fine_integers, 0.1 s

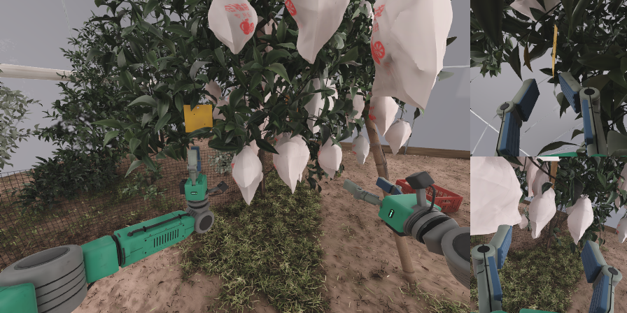R 555 -326 861, 99 14 8, 14 -99 0, 80. L 629 112 922, 0 0 100, 100 0 0, 27. Base. Head 0 18. Camera 136 -2 1071, 95 0 -31, 0 -100 0
55543,-32641,86075,-20532,-1440,-22325,7998,62856,11245,92247,12,-6,-15697,2720,0,0,0,-1,3130

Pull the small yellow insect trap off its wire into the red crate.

55539,-32641,86063,-20529,-1432,-22319,7999,63428,11361,95659,-30,41,-15337,2721,-1,-7,1,19,3142
